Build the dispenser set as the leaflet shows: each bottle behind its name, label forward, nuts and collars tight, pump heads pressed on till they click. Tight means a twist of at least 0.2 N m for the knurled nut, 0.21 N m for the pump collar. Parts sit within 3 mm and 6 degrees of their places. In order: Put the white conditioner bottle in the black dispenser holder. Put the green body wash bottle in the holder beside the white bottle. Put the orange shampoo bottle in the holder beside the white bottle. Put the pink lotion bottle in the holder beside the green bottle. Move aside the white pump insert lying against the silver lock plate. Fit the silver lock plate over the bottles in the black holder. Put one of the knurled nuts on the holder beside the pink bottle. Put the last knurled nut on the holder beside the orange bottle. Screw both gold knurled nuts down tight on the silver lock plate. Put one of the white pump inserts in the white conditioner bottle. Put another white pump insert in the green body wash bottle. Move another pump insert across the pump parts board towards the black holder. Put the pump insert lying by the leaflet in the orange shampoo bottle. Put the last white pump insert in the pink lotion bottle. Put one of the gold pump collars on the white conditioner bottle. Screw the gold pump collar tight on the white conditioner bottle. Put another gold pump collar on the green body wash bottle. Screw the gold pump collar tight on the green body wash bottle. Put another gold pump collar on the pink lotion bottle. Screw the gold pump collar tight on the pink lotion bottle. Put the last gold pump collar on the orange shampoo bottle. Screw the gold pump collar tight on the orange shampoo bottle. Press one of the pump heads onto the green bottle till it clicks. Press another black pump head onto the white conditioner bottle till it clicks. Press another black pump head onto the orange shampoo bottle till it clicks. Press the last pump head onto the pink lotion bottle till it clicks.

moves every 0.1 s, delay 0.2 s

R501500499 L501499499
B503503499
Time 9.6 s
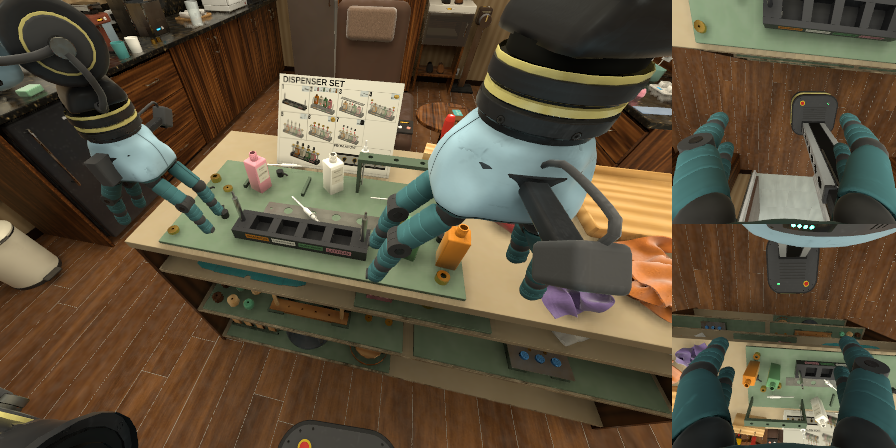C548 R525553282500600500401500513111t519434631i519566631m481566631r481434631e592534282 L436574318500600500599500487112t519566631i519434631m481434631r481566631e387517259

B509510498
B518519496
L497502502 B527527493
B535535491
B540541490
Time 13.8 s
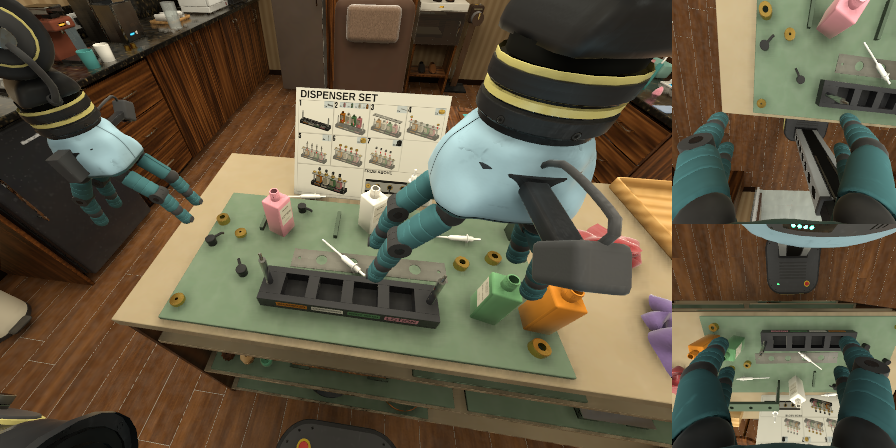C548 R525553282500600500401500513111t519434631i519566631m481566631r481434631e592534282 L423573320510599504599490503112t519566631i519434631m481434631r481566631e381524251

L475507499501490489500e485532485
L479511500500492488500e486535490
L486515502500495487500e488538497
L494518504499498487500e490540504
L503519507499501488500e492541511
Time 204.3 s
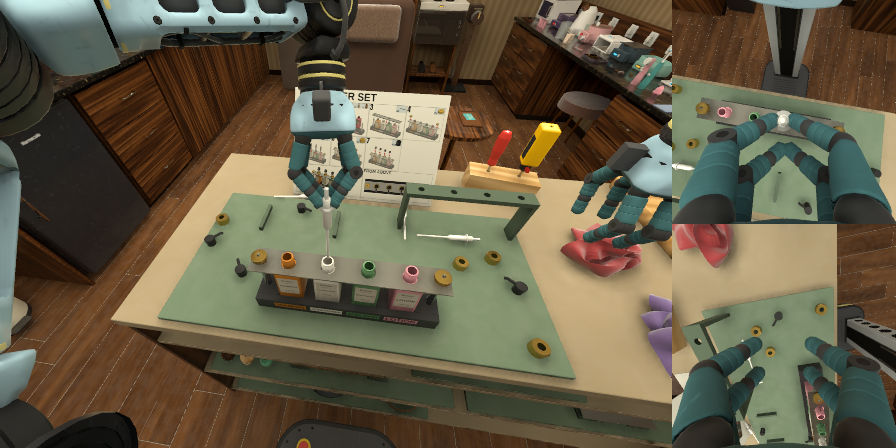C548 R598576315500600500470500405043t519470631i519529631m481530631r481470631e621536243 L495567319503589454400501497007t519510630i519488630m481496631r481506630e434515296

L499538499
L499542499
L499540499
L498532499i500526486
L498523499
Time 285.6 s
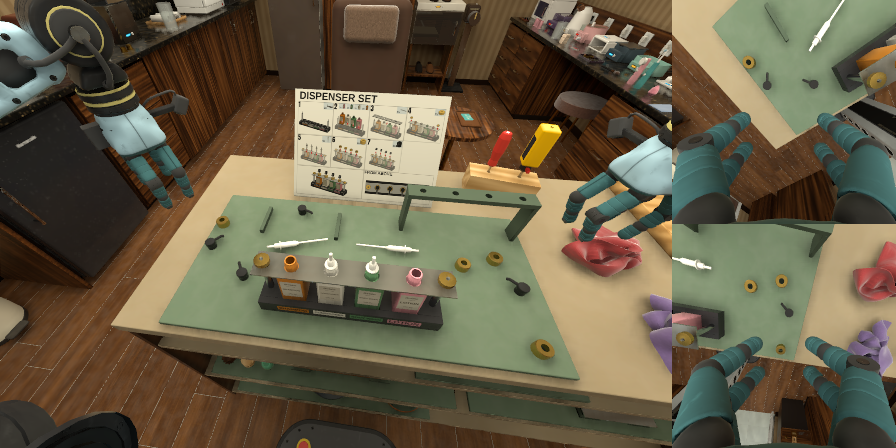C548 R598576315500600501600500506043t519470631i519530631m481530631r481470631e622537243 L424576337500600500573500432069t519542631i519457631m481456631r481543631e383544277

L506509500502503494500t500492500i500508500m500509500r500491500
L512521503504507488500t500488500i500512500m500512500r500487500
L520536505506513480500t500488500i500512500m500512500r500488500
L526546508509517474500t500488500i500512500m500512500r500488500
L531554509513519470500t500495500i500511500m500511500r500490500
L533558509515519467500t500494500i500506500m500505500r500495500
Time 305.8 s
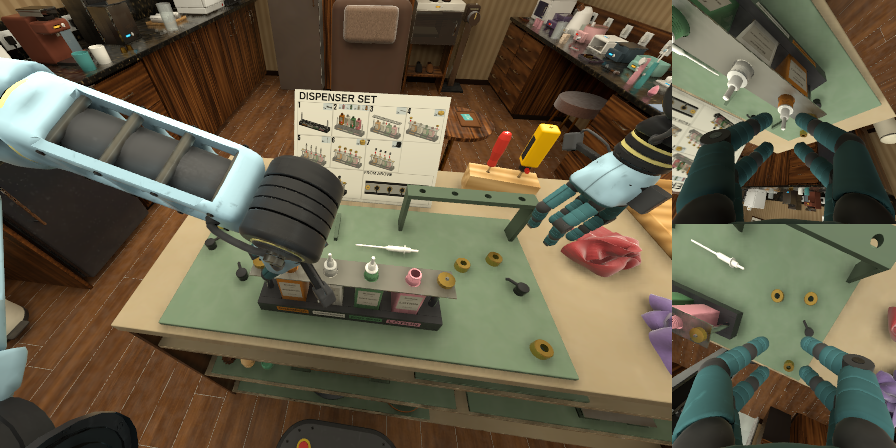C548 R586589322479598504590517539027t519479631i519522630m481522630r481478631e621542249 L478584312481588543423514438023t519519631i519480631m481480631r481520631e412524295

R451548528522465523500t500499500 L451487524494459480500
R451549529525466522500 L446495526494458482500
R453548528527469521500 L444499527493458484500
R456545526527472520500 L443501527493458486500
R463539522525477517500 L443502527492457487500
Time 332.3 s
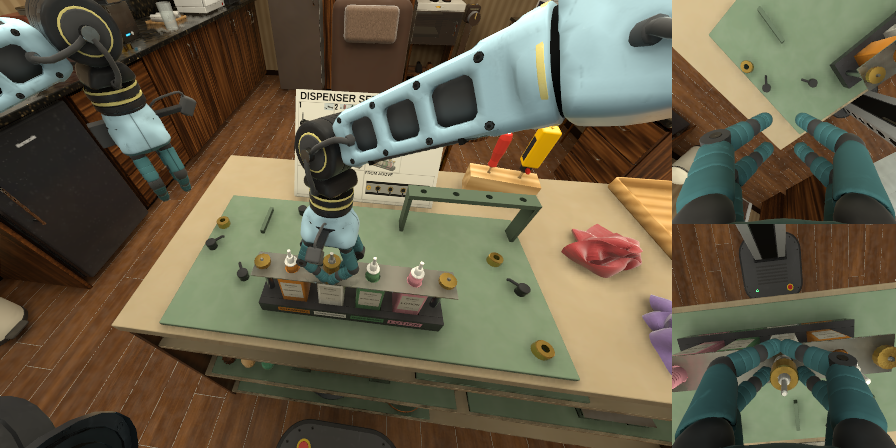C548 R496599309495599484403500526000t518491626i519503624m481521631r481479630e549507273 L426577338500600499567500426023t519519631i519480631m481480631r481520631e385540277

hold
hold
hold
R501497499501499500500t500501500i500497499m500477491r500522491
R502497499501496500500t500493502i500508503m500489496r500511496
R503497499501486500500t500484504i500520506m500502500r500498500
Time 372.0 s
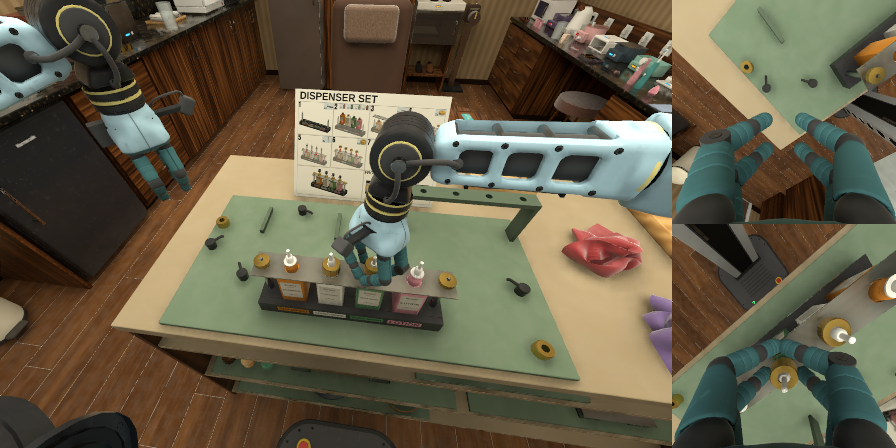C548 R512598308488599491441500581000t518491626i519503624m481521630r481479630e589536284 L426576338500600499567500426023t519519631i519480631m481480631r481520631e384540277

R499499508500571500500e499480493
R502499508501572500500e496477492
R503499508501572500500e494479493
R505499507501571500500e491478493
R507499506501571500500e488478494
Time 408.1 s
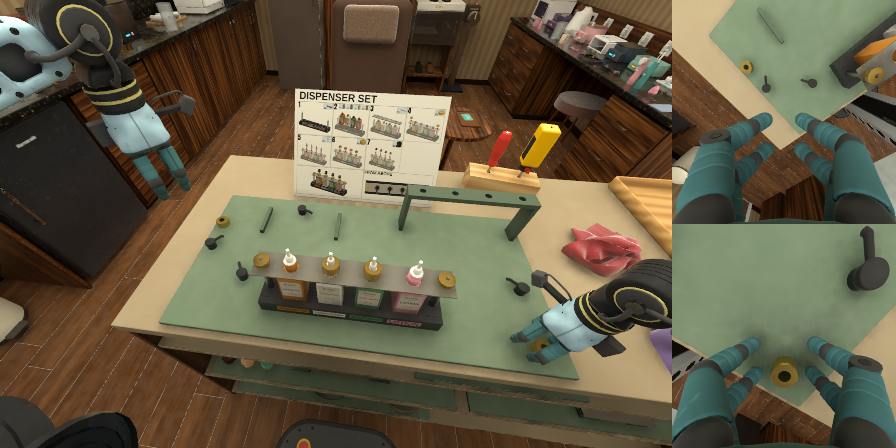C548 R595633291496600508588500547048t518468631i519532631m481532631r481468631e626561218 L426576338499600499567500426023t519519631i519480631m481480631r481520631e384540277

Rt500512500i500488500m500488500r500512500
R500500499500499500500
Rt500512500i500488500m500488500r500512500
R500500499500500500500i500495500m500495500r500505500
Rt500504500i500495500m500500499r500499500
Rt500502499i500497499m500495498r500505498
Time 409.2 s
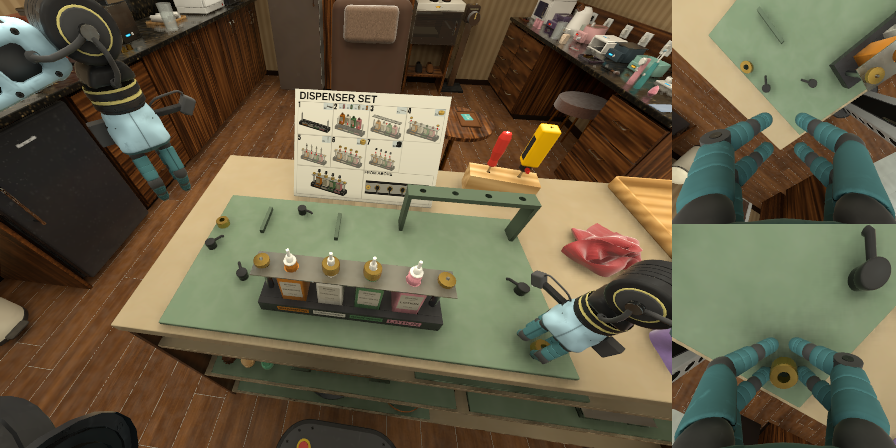C548 R595633291496600508588500547000t518492627i519506626m481521631r481478631e626561218 L426576338499600499567500426023t519519631i519480631m481480631r481520631e384540277

R500480499500493499500
R500463500500486499500t500505498i500492496r500527489
R499448500500478499500i500493496m500475489r500526489
R494439501499472499500t500504498i500494497m500476490r500525490
R485435503499466498500t500503499m500477491r500524491
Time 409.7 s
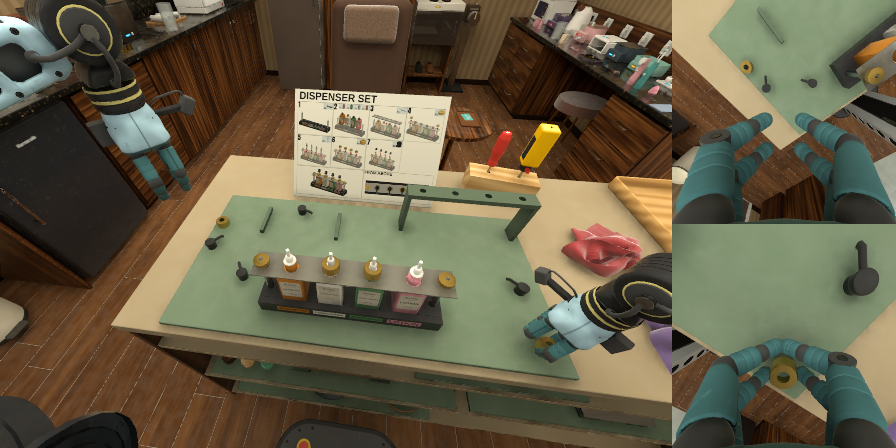C548 R595625292496600508583499556000t518493627i519504625m481520631r481479631e626561217 L426576338499600499567500426023t519519631i519480631m481480631r481520631e384540277

R472439505498463498500i500495498r500523491
R458446508498461499500t500503499m500478491
R448455511498461499500t500503499i500496498r500522492
R441461512498460500500t500502499m500479492
R437468513498459500500i500497498r500521492
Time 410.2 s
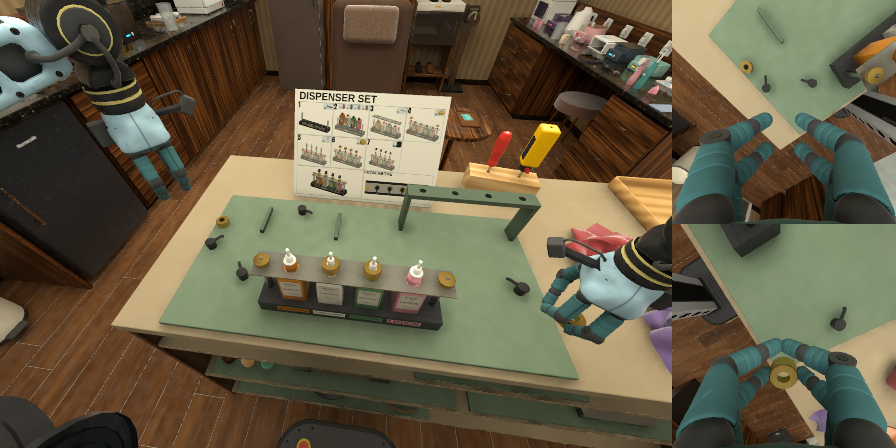C548 R585600294495600504546499589000t518492627i519504626m481520631r481478631e626553229 L426576338499600499567500426023t519519631i519480631m481480631r481520631e384540277

R434474513499458501500m500480492e480464560
R431481514499457502500i500497499r500521493e473466561
R430487514499456502500e467470560
R431492514499456503500i500496498m500479492r500521492e462476558
R433497513499458503500
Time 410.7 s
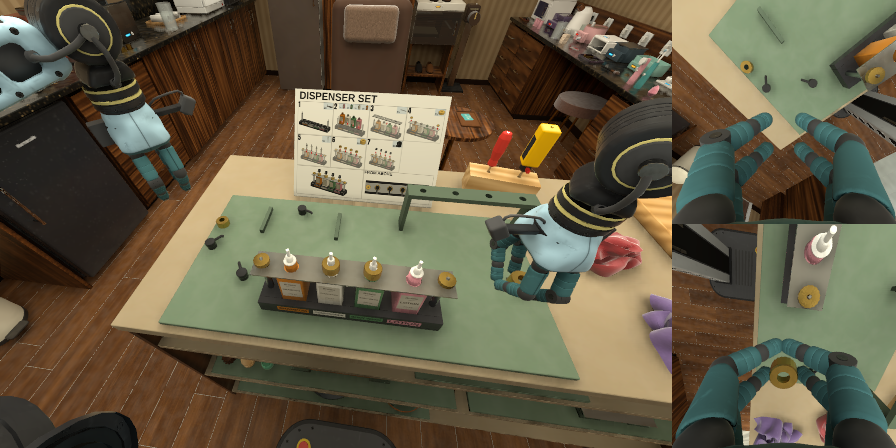C548 R558588300495600499487501599000t518492627i519505626m481520631r481478631e618538254 L426576338499600500567500426023t519519631i519480631m481480631r481520631e384540277

R441499511500463504500i500497498m500480492r500521492
R453501509500470503500
R468501506500480503500i500497499
R483501502500489502500
hold
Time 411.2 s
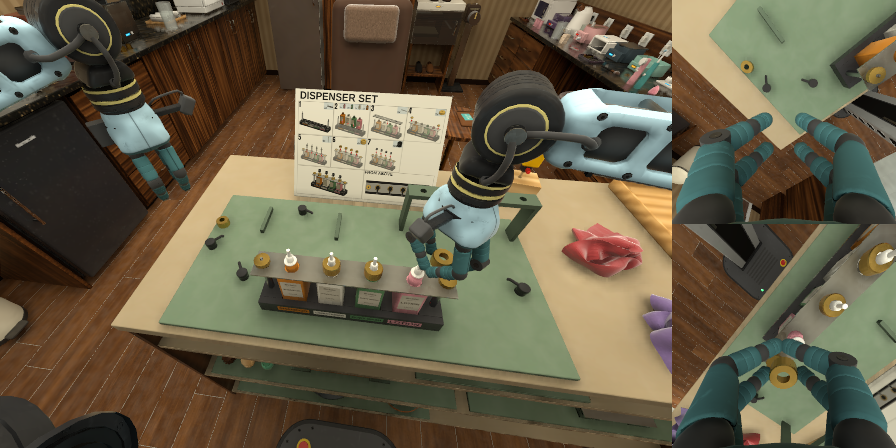C548 R533587305495600494437501578000t518492627i519505626m481520631r481478631e603533273 L426576338500600499567500426023t519519631i519480631m481480631r481520631e385540277

hold
hold
hold
Rm500480493r500520493
hold
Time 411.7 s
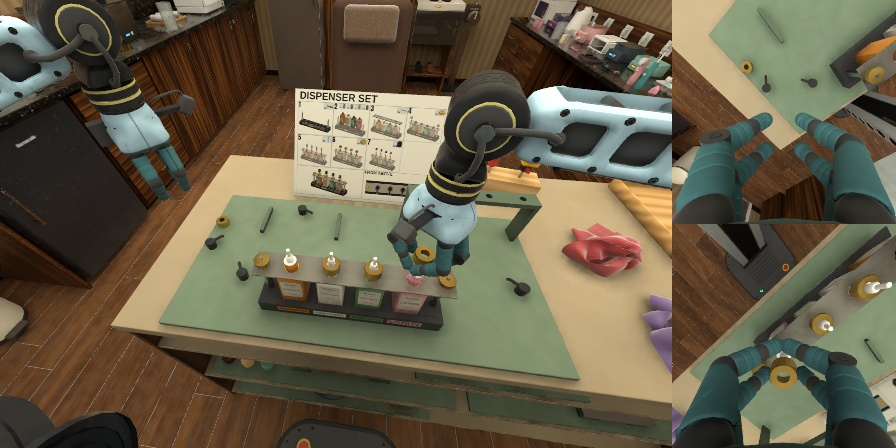C548 R530587306494600494432500574000t518492627i519505626m481520631r481478631e602534274 L426576338500600499567500426023t519519631i519480631m481480631r481520631e384540277

Rt500501500
R502500499i500497499m500481493
Ri500498499
Rr500519493
Rm500482493
Ri500499499
hold
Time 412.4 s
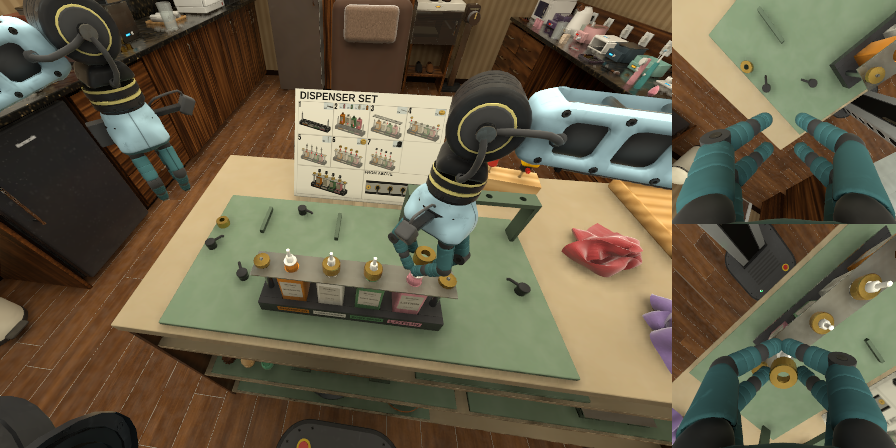C548 R531587306494600494432500574000t518492628i519505626m481520631r481478631e602534274 L426576338500600499567500426023t519519631i519480631m481480631r481520631e384540277

hold
R500501498i500498499
R500503498501500500500m500481493
R500507498
R500510499
R501515499
R501518499e500504502
R501517499
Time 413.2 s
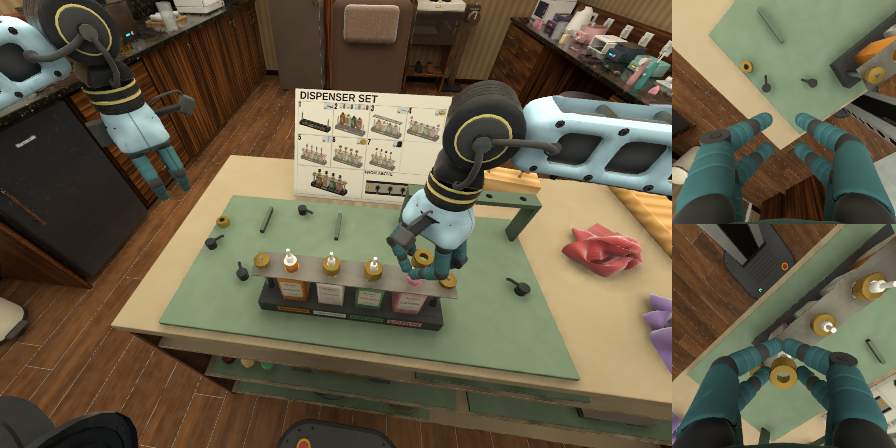C548 R530592306494600494432500574000t518492628i519505626m481520631r481478631e602535274 L426576338500600499567500426023t519519631i519480631m481480631r481520631e384540277

R501513498
R500508498
hold
hold
hold
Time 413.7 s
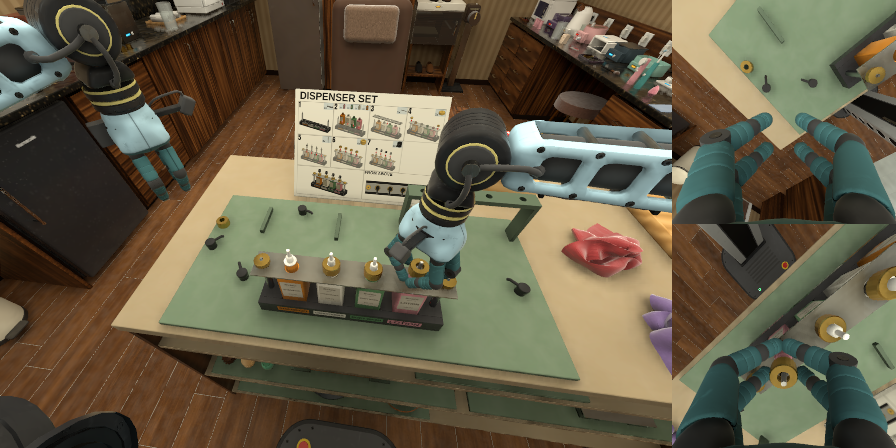C548 R530596305494600494432500574000t518492628i519505626m481520631r481478631e602536275 L426576338500600499567500426023t519519631i519480631m481480631r481520631e384540277

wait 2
R502499499
R502500500
R502501500
R501502499
R501503499
R501503498
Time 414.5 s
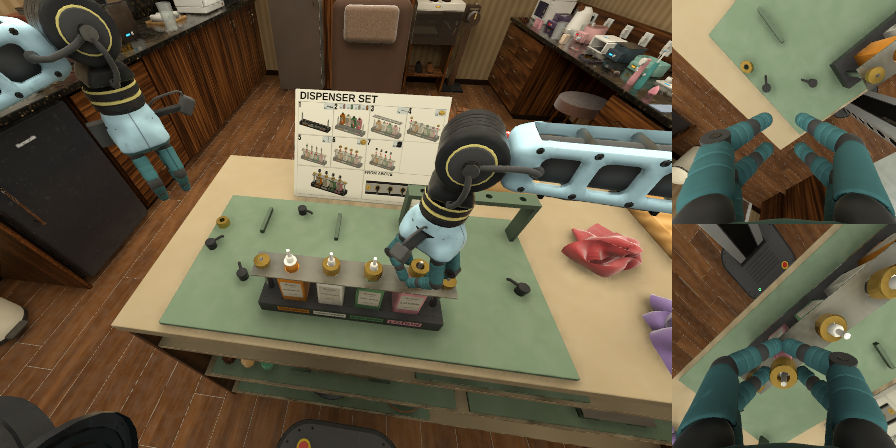C548 R531596306494600494432500574000t518492628i519505626m481520631r481478631e603537275 L426576338500600499567500426023t519519631i519480631m481480631r481520631e384540277

R501503499
R500503499
R500503499
hold
R501502498
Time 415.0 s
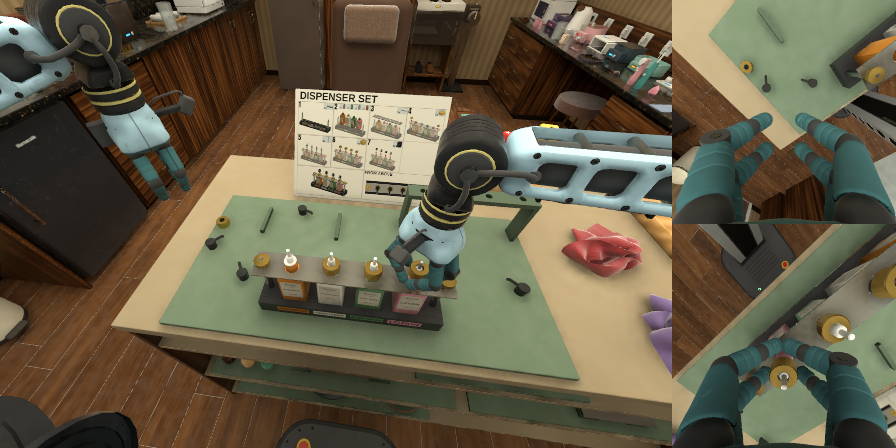C548 R531598306494600494432500574000t518492628i519505626m481520631r481478631e603537275 L426576338500600499567500426023t519519631i519480631m481480631r481520631e384540277

R501502499
R501501499
hold
hold
R501499500497501503500
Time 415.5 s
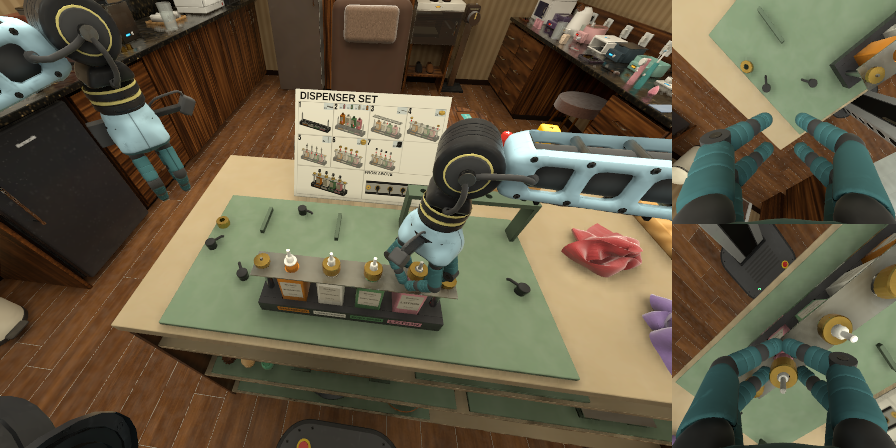C548 R531599306494600494432500574000t518492628i519505626m481520631r481478631e603537275 L426576338500600499567500426023t519519631i519480631m481480631r481520631e384540277

R502498500495503505500
R501498501495514505500
R500499502498527503500
R498499504499544501500e503495495
R498499506500557500500e503490493
R499500508500565500500e502489493
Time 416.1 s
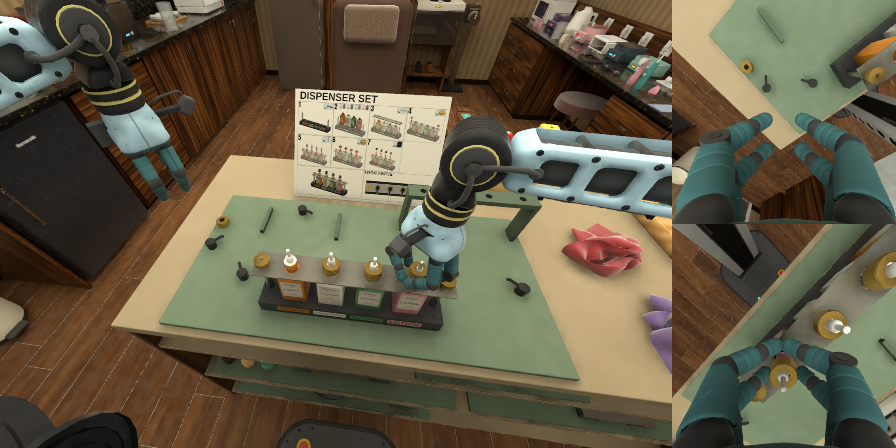C548 R530598307487599492448500586000t518492628i519505626m481520631r481478631e604538273 L426576338500600499567500426023t519519631i519480631m481480631r481520631e384540277

R501500508501568500500e502488493
R503500508501569500500e501488494
R504499507501569500500e498486496
R506499507500569501500e495486497
R508500506500569500500e494485498
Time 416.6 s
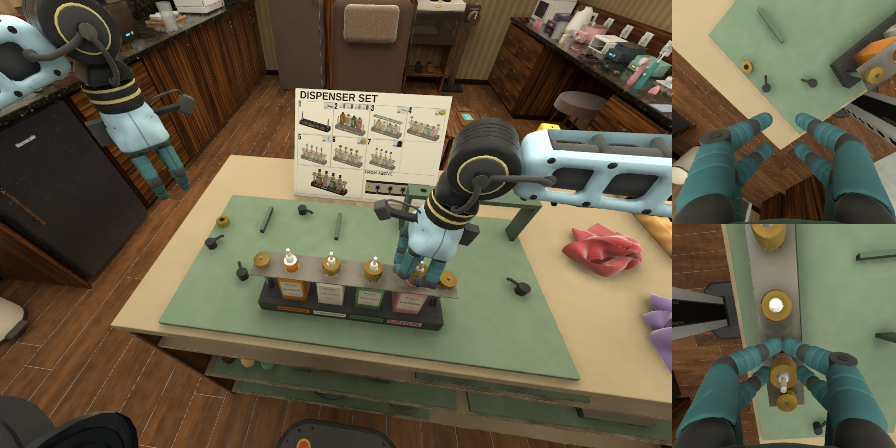C548 R530598311486599506540500592000t518492628i519505626m481520631r481478631e605533271 L426576338500600499567500426023t519519631i519480631m481480631r481520631e385540277

R509499504501569500500e491484499
R509499502501569500500e489484501
R509500500501569500500e487484502
R510500498500569500500e486485503
R510499496500569499500e485486503
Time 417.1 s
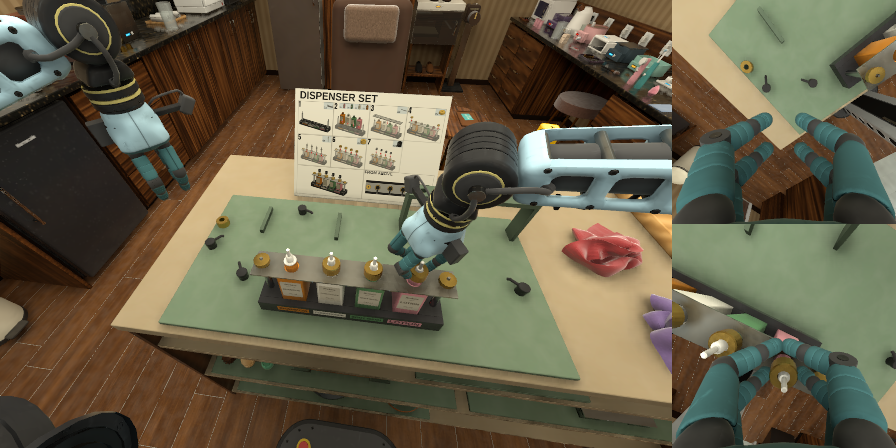C548 R534598313497599515599501514000t518492628i519505626m481520631r481478631e601526271 L426576338500600499567500426023t519519631i519480631m481480631r481520631e384540277

R509499495500568499500e485486503
R507499494500559499500
R505499495501547499500
R503500496500529500500
R502500497500515500500
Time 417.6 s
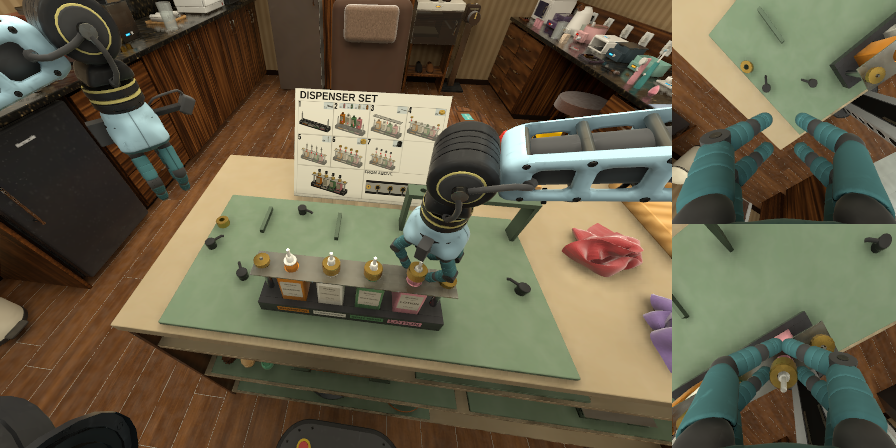C548 R537598312511599511568500427000t518492628i519505626m481520631r481478631e596521271 L426576338500600499567500426023t519519631i519480631m481480631r481520631e385540277

hold
hold
hold
hold
R501499500500499500500t500499500i500500499m500484494r500517494
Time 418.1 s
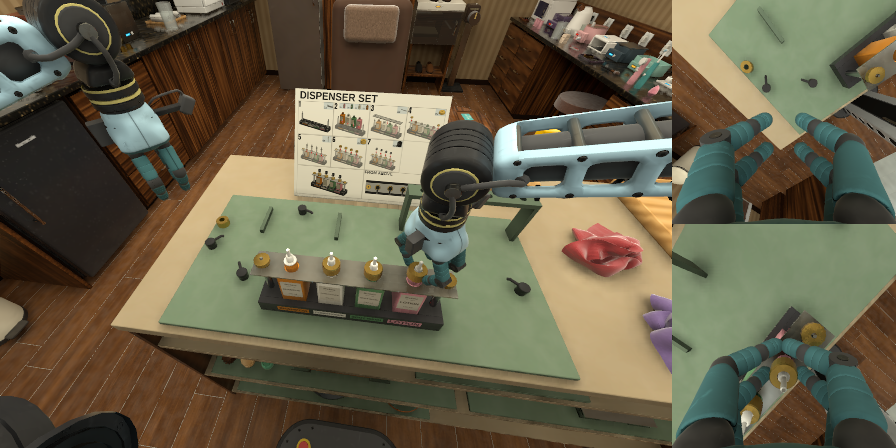C548 R538598311513599508553500415000t518492628i519505626m481520631r481478631e595520272 L426576338500600499567500426023t519519631i519480631m481480631r481520631e385540277

R501498500500496500500t500492502i500509503m500493498r500508498
R500498501501486500500t500483503i500519505m500504500r500497500
R498499502501474500500t500482503i500521505m500508500r500493500
R496499502500458500500m500508500r500493500
R495500503500446500500m500505500e510509499
R493500502500439500500i500504500m500502500r500498500e512511498
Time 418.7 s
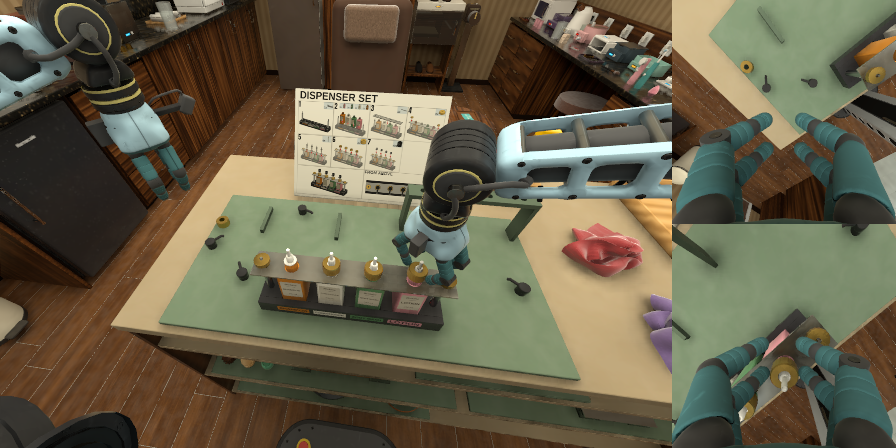C548 R537598312511599512574500432035t518473631i519525631m481527631r481473631e596522272 L426576338500600499567500426023t519519631i519480631m481480631r481520631e385540277

R493500502500436501500e513512497
R492500500500435501500
R492499498500435501500
R492499496500435501500
R493500495500435500500e509515500
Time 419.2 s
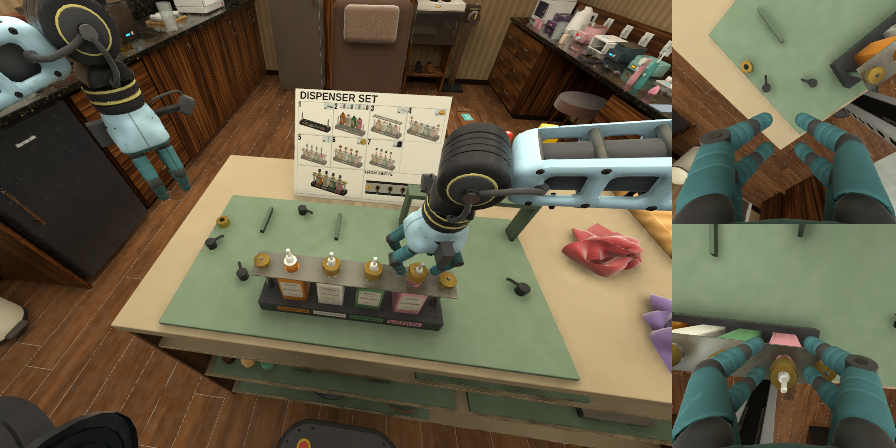C548 R533598313497599515598500519041t518471631i519529631m481529631r481471631e602527271 L426576338500600499567500426023t519519631i519480631m481480631r481520631e384540277

R494500494500435500500e507514501
R495500493500434501500e505513502
R496499491500434501500
R497500490500435501500
R499500490500435501500
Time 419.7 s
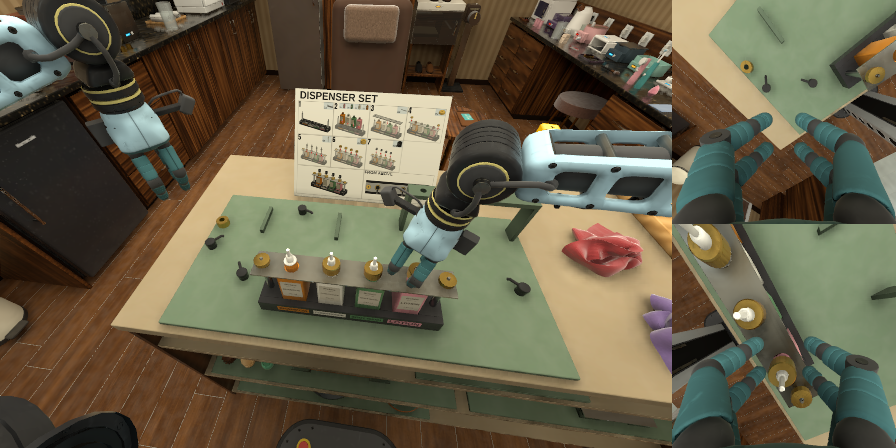C548 R530598311486599506540500592041t518471631i519529631m481529631r481471631e605533271 L426576338500600499567500426023t519519631i519480631m481480631r481520631e384540277

R501500490500435501500e498510506
R503500491500435501500
R504500491500436500500
R505500492500444500500
R504499494500455500500
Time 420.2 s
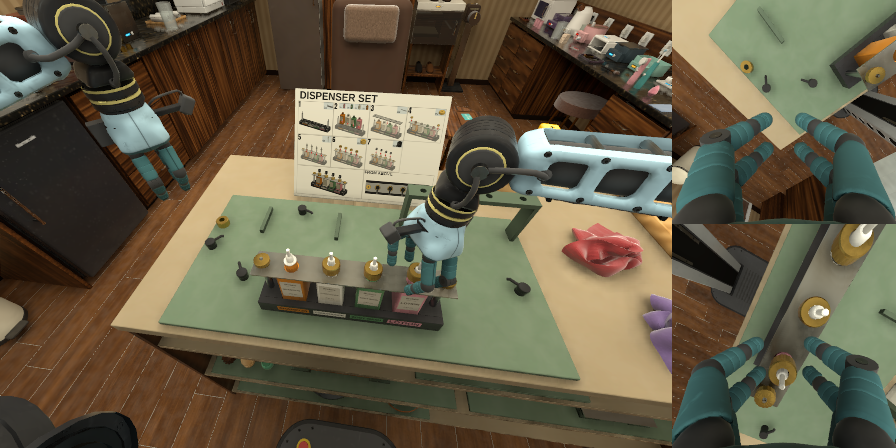C548 R531598307486599492448500586041t518471631i519529631m481529631r481471631e604538273 L426576338500600499567500426023t519519631i519480631m481480631r481520631e384540277

R503500496500472500500
hold
R501500498
hold
hold
